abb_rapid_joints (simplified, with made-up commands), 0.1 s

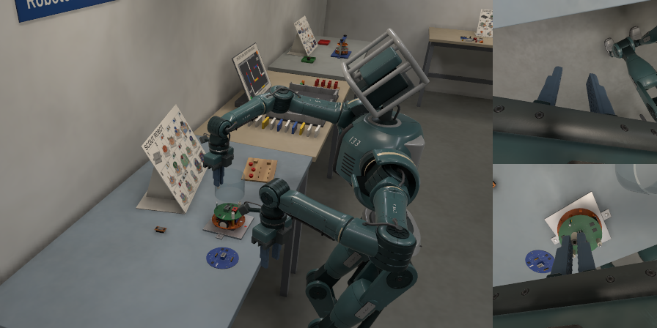R joints 101 7 -104 63 -75 85 85, 549 -17 1014, 0 0 -100, -51 -86 0, 9. L joints 119 83 -113 119 -84 94 -2, 358 379 1022, -1 0 -100, -60 -80 1, 37. Torso joints 414. Base. Camera 379 1327 1819, 5 -88 -48, -100 -7 4
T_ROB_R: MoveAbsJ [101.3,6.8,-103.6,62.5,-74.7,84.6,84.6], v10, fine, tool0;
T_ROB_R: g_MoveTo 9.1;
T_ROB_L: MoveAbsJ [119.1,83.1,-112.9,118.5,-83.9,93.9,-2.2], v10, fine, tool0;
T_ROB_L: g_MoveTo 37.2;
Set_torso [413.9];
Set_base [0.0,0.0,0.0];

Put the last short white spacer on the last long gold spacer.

T_ROB_R: MoveAbsJ [98.4,4.8,-104.6,60.4,-76.2,82.2,83.9], v200, fine, tool0;
T_ROB_R: g_MoveTo 0.0;
T_ROB_L: MoveAbsJ [119.1,83.1,-112.9,118.5,-83.8,93.9,-2.2], v10, fine, tool0;
Set_base [0.0,-0.1,0.0];
